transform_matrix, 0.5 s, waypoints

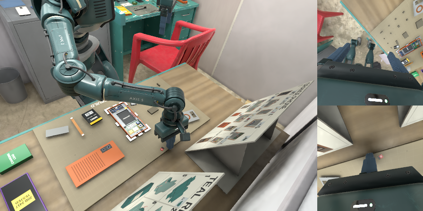R 562 -447 22, 13 -10 -99, -64 -77 -1, 0. L 414 -47 273, 0 0 -100, 0 -100 0, 110. Base. Camera 543 -834 614, -9 69 -72, 96 25 12
right matrix: 0.756 -0.643 0.127 0.562 -0.635 -0.766 -0.099 -0.447 0.161 -0.006 -0.987 0.022; gripper: 0.000
left matrix: 1.000 0.002 0.000 0.414 0.002 -1.000 0.000 -0.047 0.000 0.000 -1.000 0.273; gripper: 0.110
base: 0.000 0.000 0.000

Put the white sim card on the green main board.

right matrix: 0.761 -0.635 0.133 0.562 -0.626 -0.773 -0.104 -0.448 0.169 -0.005 -0.986 0.029; gripper: 0.003
left matrix: 1.000 0.001 0.002 0.414 0.001 -1.000 -0.001 -0.048 0.002 0.001 -1.000 0.273
